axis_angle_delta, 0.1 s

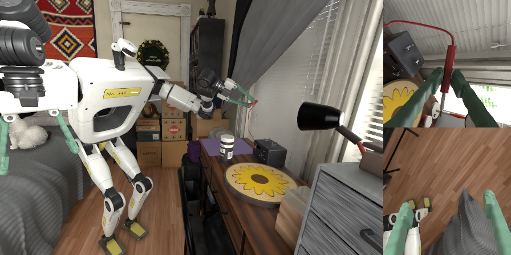R 497 -442 1022, 0 0 -100, 0 -100 0, 124. L 737 333 1102, 79 42 -44, 53 -12 84, 14. Camera 1020 -536 1225, -57 77 -29, 80 60 3

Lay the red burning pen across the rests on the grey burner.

right position: 0.0 0.0 0.0; rotation: -0.98 -0.09 0.17 0.1
left position: -0.2 3.2 -3.2; rotation: -0.71 -0.30 0.63 17.4; gripper: 0.8
